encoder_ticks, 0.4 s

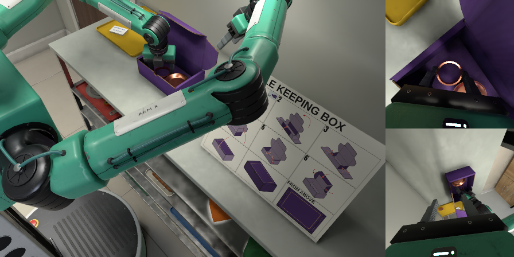R joints 110 26 -112 61 -36 83 -60, 713 -133 216, -18 51 -84, -98 -2 20, 60. L joints 97 24 -107 97 83 -81 117, 610 91 17, 15 15 -98, 69 -73 0, 65. Torso joints 538. Base. Camera 87 -659 802, 42 46 -78, 74 -67 0
3303,2346,775,2738,1637,2987,1367,60,3146,2320,836,3150,2995,1127,3382,65,538,0,0,2048

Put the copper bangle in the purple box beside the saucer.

3303,2346,775,2738,1637,2987,1367,60,3146,2320,836,3150,2996,1127,3381,80,538,0,0,2048
